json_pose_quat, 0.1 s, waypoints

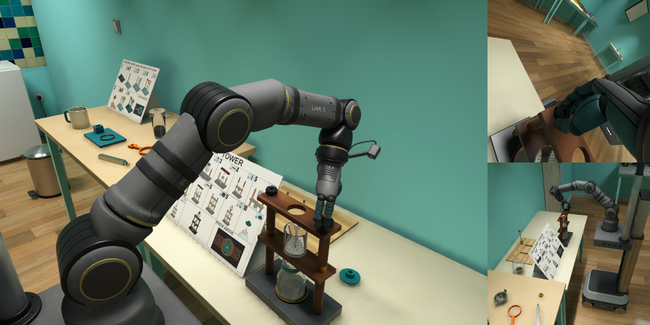R 469 -101 292, 0 0 -100, -92 -38 0, 22, tips 13 21 104, 18 57 105, 3 54 105. Base. Camera -42 -431 708, 59 68 -44, 75 -66 -1
{"arm": {"position": [0.469, -0.101, 0.292], "rotation": [0.001, 0.831, -0.556, 0.000], "gripper": 0.022, "thumb": [0.013, 0.021, 0.104], "index": [0.018, 0.057, 0.105], "middle": [0.003, 0.054, 0.105]}, "base": [0.000, 0.000, 0.000]}

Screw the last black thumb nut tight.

{"arm": {"rotation": [0.001, 0.832, -0.555, 0.000], "gripper": 0.018, "thumb": [0.013, 0.022, 0.104], "index": [0.018, 0.055, 0.105], "middle": [0.004, 0.054, 0.105]}, "base": [-0.001, 0.000, 0.000]}
